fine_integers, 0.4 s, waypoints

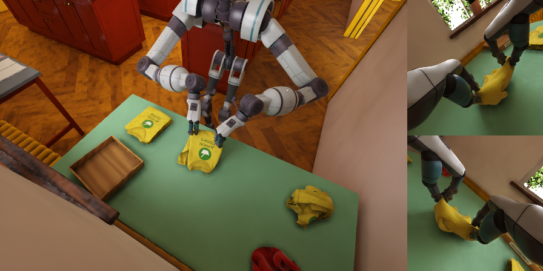R 675 145 135, 19 8 -98, 92 34 21, 3, tips 21 43 154, 30 66 155, 6 67 155. L 675 294 134, 19 -7 -98, -92 34 -21, 0, tips 22 -44 154, 32 -66 156, 6 -62 154. Base. Camera 1206 466 974, -51 -26 -82, -48 88 2
67488,14509,13519,17242,24720,2659,348,2138,4263,15431,3011,6563,15549,593,6739,15489,67479,29422,13404,-17239,24724,-2595,0,2230,-4432,15441,3197,-6559,15550,609,-6200,15428,0,0,0

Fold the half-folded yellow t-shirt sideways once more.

68425,14322,15937,17243,24723,2654,0,2424,6863,14454,2894,4876,14848,646,5922,15093,68444,29590,15941,-17239,24724,-2590,0,2403,-7026,14532,2924,-4838,14838,654,-5591,15119,93,-33,-4
